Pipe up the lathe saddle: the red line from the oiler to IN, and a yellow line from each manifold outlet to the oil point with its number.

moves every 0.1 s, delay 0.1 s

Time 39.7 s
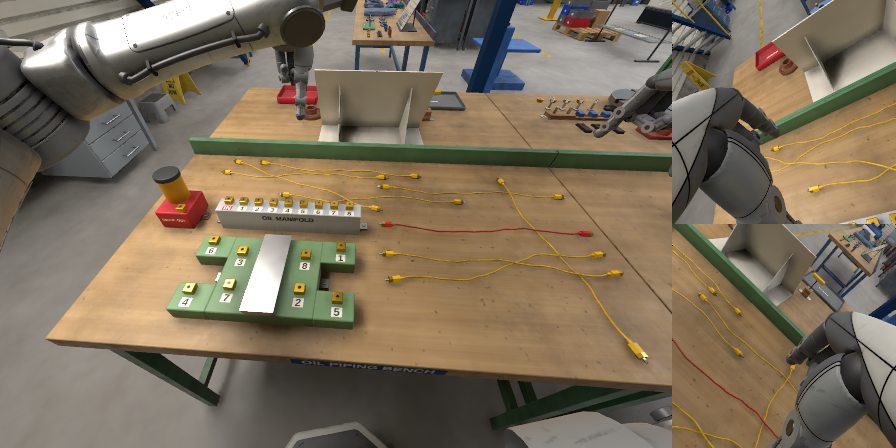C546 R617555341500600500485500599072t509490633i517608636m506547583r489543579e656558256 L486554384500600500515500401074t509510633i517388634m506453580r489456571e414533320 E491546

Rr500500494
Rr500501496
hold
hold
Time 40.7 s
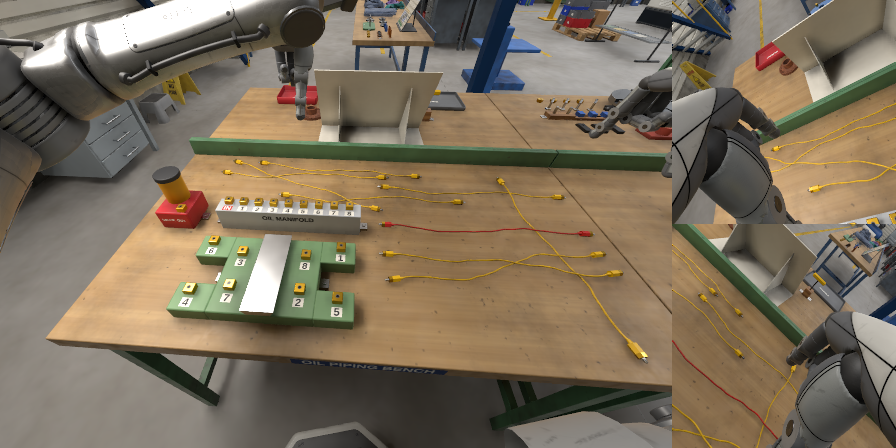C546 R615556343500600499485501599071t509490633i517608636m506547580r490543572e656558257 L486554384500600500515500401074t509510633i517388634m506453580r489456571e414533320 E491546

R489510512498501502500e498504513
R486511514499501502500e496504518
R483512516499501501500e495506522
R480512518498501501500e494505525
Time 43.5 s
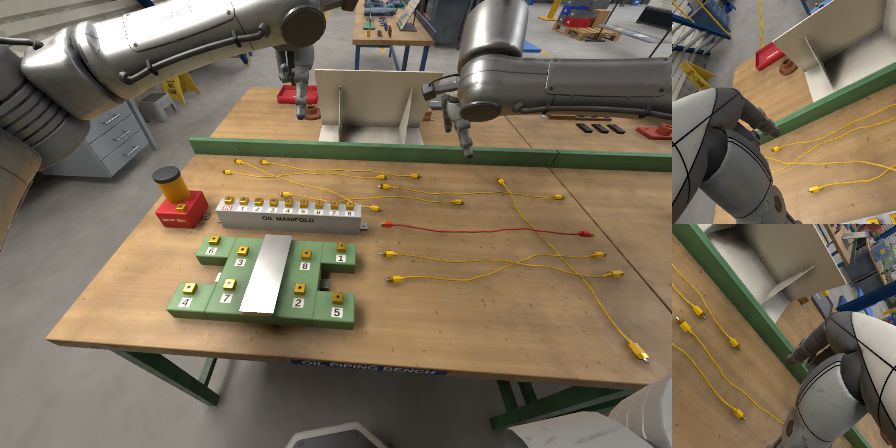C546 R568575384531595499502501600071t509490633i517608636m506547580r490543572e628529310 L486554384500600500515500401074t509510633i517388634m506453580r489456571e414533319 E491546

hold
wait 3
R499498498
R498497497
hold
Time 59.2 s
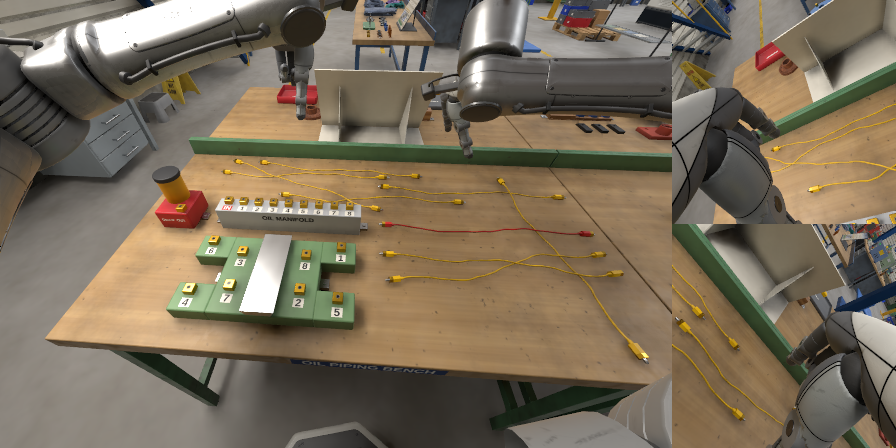C546 R568574384531595499502500600071t509490633i517608636m506547580r490543572e628528310 L486554384500600500515500401074t509510633i517388634m506453580r489456571e415532319 E491546

B475477490
B467470487
B460464485
B456460484
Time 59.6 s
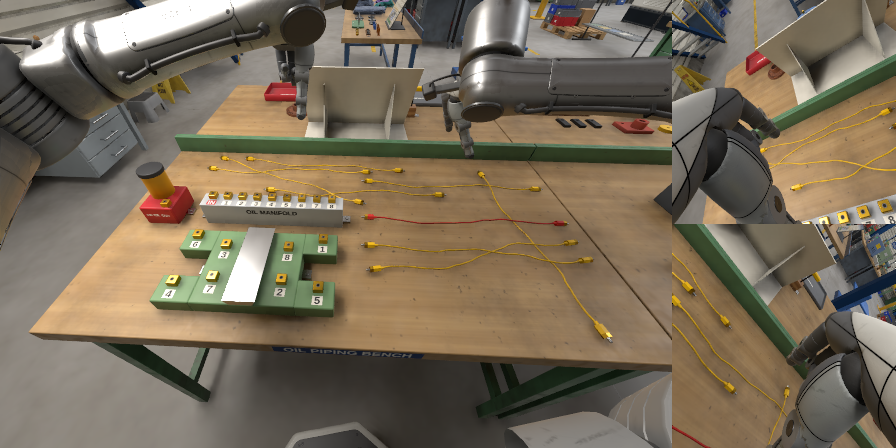C546 R568574383531595499502500600071t509490633i517608636m506547580r490543572e629528309 L487554383500600500515500401074t509510633i517388634m506453580r489456571e415532318 E491546

B453458482
B452457481
B452458481
B454460482
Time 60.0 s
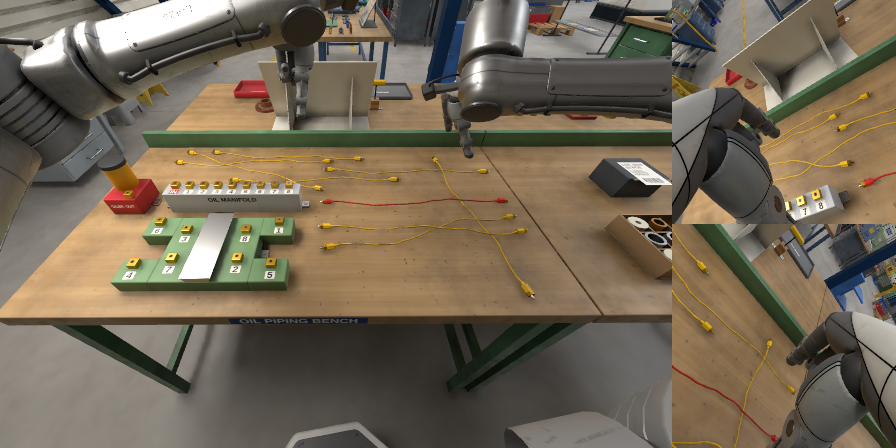C546 R568574383531595499502500600071t509490633i517608636m506547580r490543572e628528310 L486554383500600500515500401074t509510633i517388634m506453580r489456571e414532319 E491546

B458463484
B464467486
B471473489
B479481492
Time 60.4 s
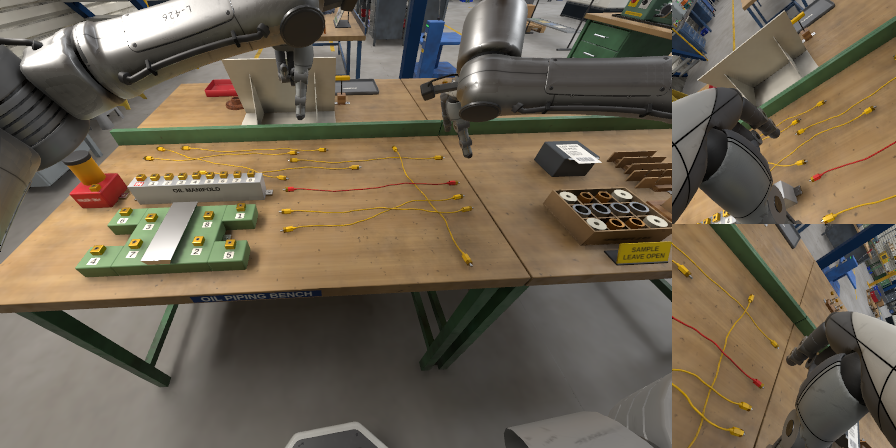C545 R567574384531595500502500600071t509490633i517608636m506547580r490543572e627528311 L486553384500600500515500401074t509510633i517388634m506453580r489456571e413533320 E491546

B487489495
hold
hold
hold
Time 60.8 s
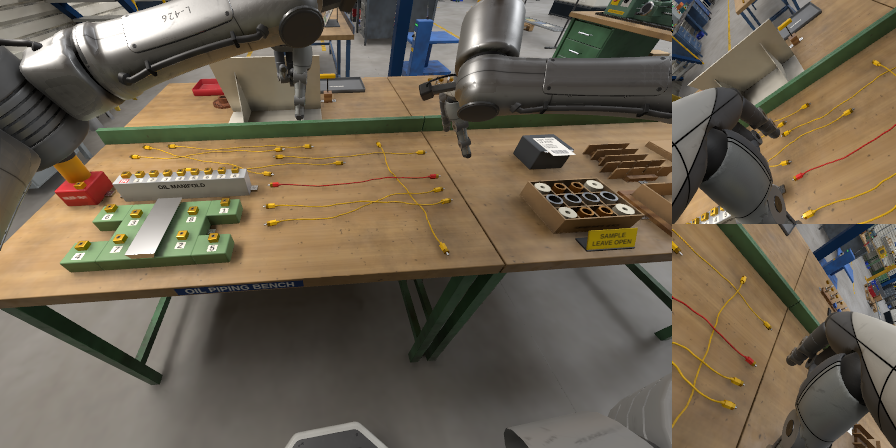C546 R567574384531595499501500600071t509490633i517608636m506547580r490543572e626528312 L485554384500600500516500401074t509510633i517388634m506453580r489456571e413533320 E491546

hold
hold
hold
hold
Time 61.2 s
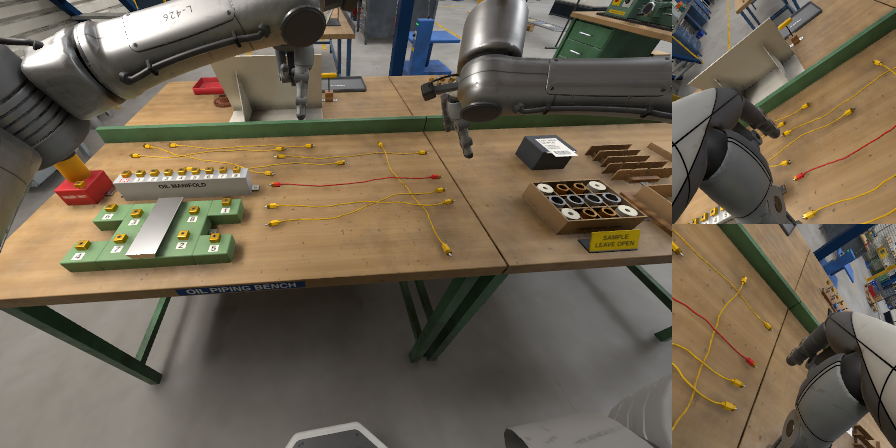C546 R568574384531595499502500600071t509490633i517608636m506547580r490543572e628528310 L486554383500600500515500401074t509510633i517388634m506453580r489456571e415532319 E491546

hold
hold
hold
hold
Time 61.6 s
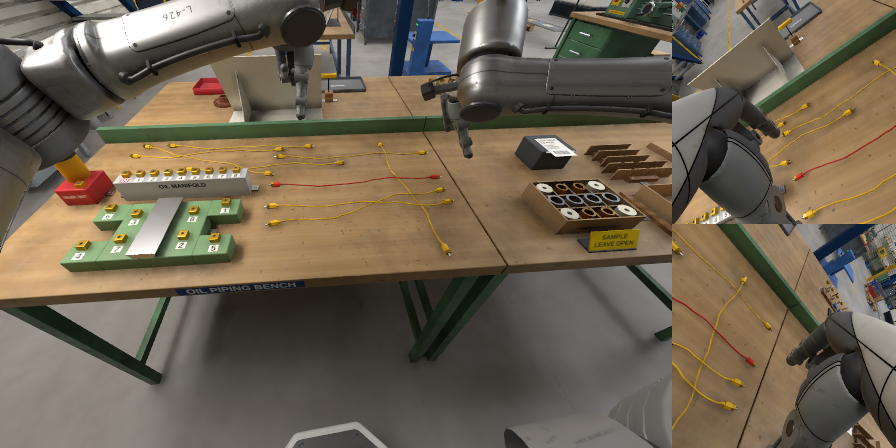C546 R568574384531595499502500600071t509490633i517608636m506547580r490543572e628528310 L486554384500600500515500401074t509510633i517388634m506453580r489456571e414533319 E491546

hold
hold
hold
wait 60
R500501500500499498500t501503501i500502500 Lt501497501i500505501
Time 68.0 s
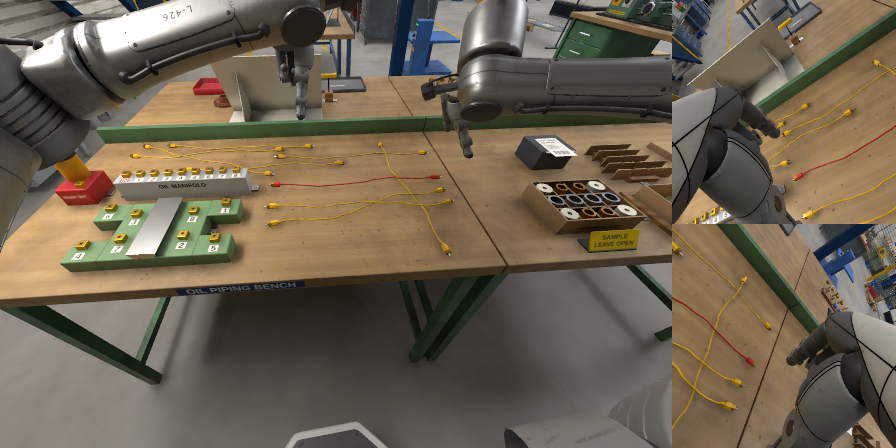C546 R568574384531595499502500600071t509490633i517608636m506547580r490543572e628528310 L486554384500600500515500401074t509510633i517388634m506453580r489456571e414533319 E491546

R501505502501498495500t501506501i500499500 Lt501494501i500509501
R502511505501497492500t502509501i500494500 L499499498t502491501i500511501
R504516507502495488500t502510500i500491500 Lt502490500i500510500
R506519509502494485500t502510500i500490500 L499499498t502491500i500510500
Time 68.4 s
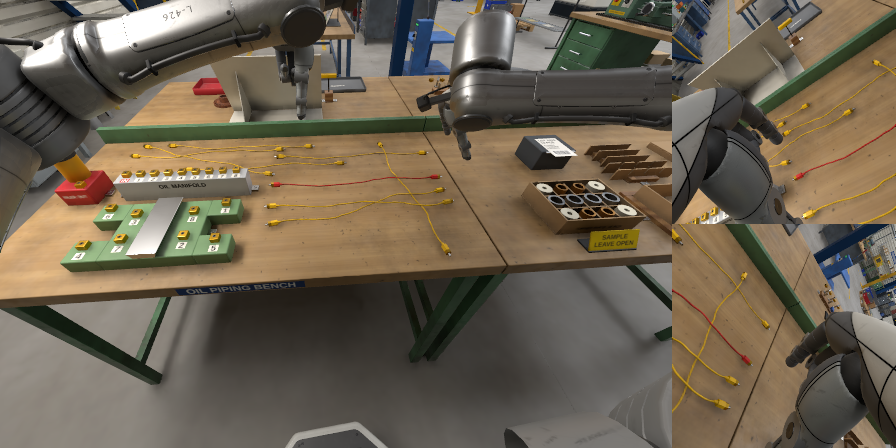C546 R569578386539592502498499600061t510498634i517603636m506547580r490543572e627530312 L486554383500600500515500401060t510502634i517399635m506453580r489456571e414533319 E491546

R506522511502494484500t502509500i500491500 Lt502491500i500510500
R507523511503493483500t502509500i500490500 L500499498t502491500i500510500
R507523511503493482500t502510500i500490500 Lt502490500i500511500
R507524511503493483500t502510500i500490500 L500499497500501500500t502490500i500511500
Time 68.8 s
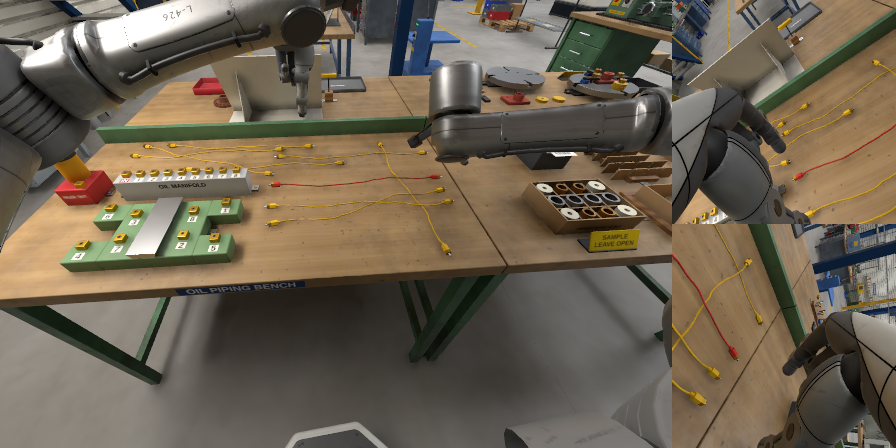C546 R573587391560579509488498599042t512510634i517590636m506547580r490543572e624535317 L487554383500600500515500401041t512490634i517412635m506453580r489456571e414532319 E491546

R507524511503493483500t502509500i500490500e490512511 L499499497t502491500i500511500
R508525510502493483500t501508500i499489500e491513510 Lt501492500i499505500
R508525510502494484500t501507500i499494500 L499499498t501493500i499505500
R509530508502495488500t501508500i500494499 Lt501492500
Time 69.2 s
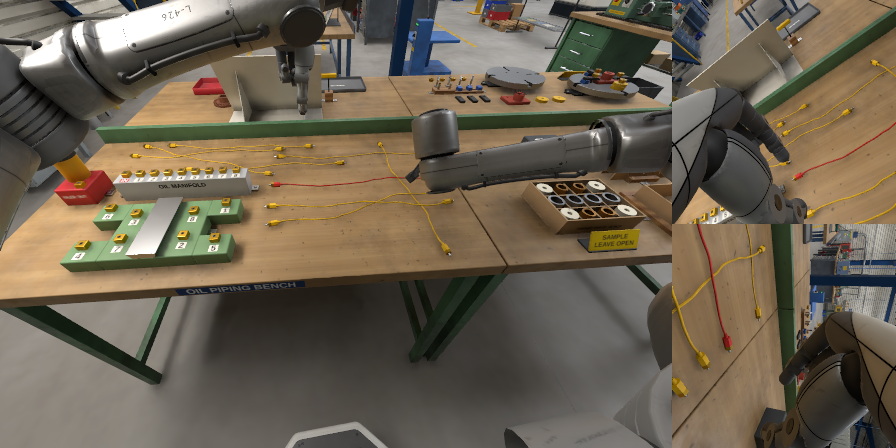C546 R578598397577561519477499597024t514522634i516577636m506547580r490543572e620541321 L487554383500600500515500401025t514479634i516423636m506453580r489456571e414533319 E491546

R510535507502496491500t500504499i501491498m500500499r500500499 L500499498t500496499i501509498r500500499
R510537505501497495500t500499500i500497500m500501500r499500500 Lt500501500i500502500r501500500
R510535502t500501500e498517502 L499499498t500499500
R507526501t500505499i500497499 Lt500494499i500504499
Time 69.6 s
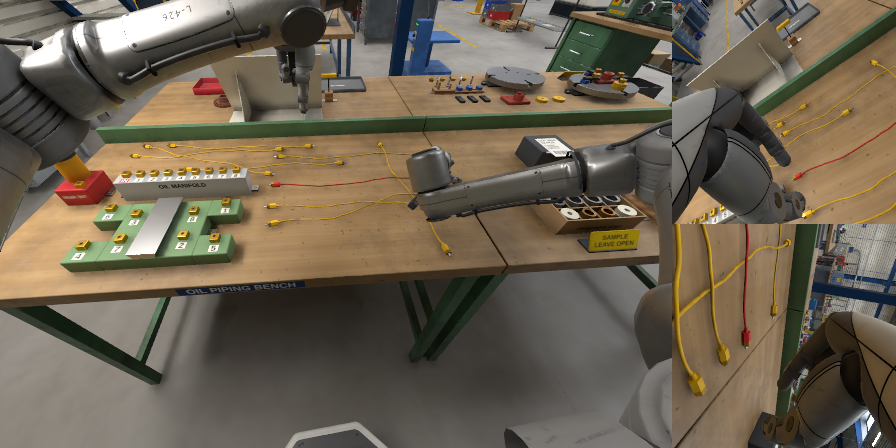C546 R582613400582552523472501596018t514526634i517572635m506547579r489543571e619550323 L487554383500600500515500401018t514475634i517428635m507453580r489456571e414532319 E491546

R504516500t501517496i502484495m500500497r500501497 Lt501482496i502517495m500500497r500500497
R501506499t500500501i500501500m500500501r501500500 Lt500500501i500499500m500500501r499500500
Ri499507502m500500501 Li499492502m500500501
Rm500500502 Lr500500502
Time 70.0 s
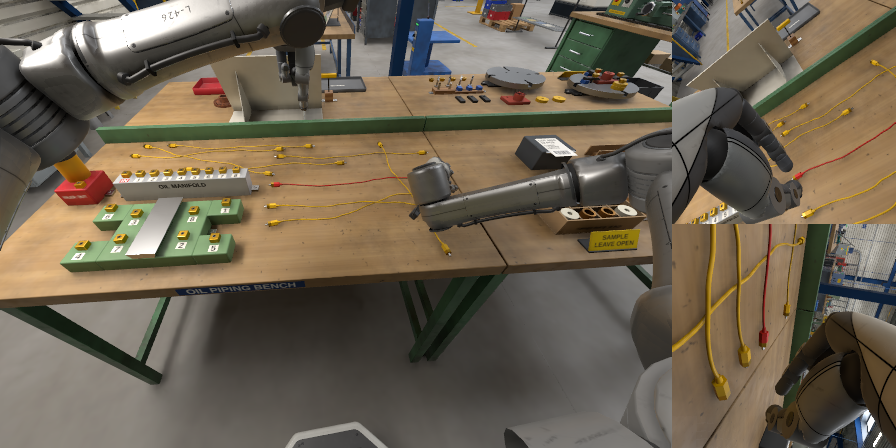C546 R584619401582552524472500596008t516533633i517567634m507547579r489543570e618554323 L487554383500600500515500401008t516467633i517433634m507453579r489456570e414533319 E491546

R500499499
hold
hold
L499498498
R500498499 L498498497
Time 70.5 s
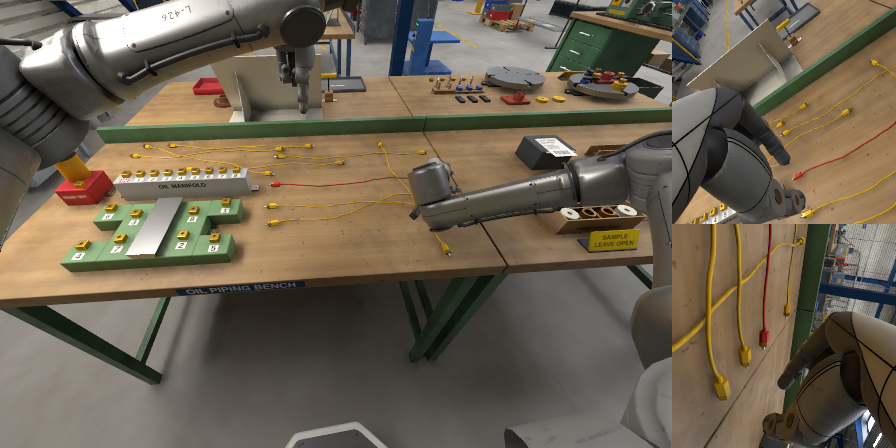C546 R584619401582552524472500596016t515528635i517573635m507547580r490543571e619554323 L487554383500600500515500401016t515472635i516427635m507453580r489456572e414533319 E491546

hold
hold
hold
R500510499501500499500t501504499i500499500
R501522500t501509498i500494499m500500499r500500499
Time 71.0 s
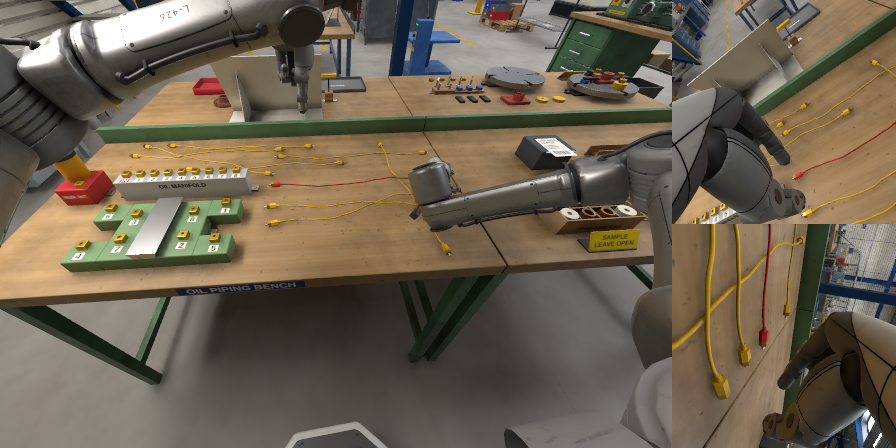C546 R584619401582552524472500596016t515528635i517573635m507547580r490543571e619554323 L486553382500600500515500401016t515472635i516427635m507453580r489456572e414532319 E491546

R502530501t500502500i499499500m500499500r499500500
R501531500t500503499i500497499m500500499e491519505
R500524499t500497500i500501500m500500501r500500501e493512504
R499514499t500498500e496509502
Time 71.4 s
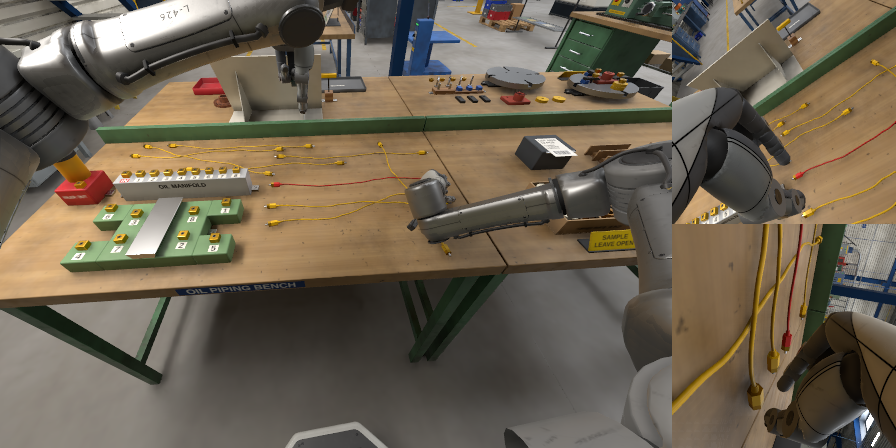C546 R585631401583551524472500596009t516533634i516570635m507547580r489543571e616561324 L486554382500600500515500401016t515472635i516427635m507453580r489456572e414533319 E491546

R499505499
hold
hold
hold
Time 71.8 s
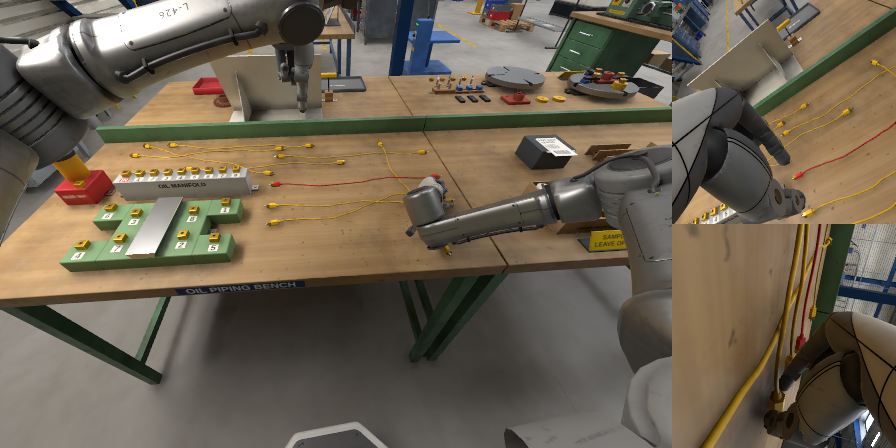C546 R585635402582551524472500596011t515531634i517570635m507547581r489543572e616563325 L486553382500600500515500401016t515472635i516427635m507453580r489456572e414532319 E491546

R500500499
R500501499
R499501498
Rt500504499i500497499m500500499r500500499
R499501499t501511498i502490498m500500497r500500497
Rt501517495i502484495m500500496
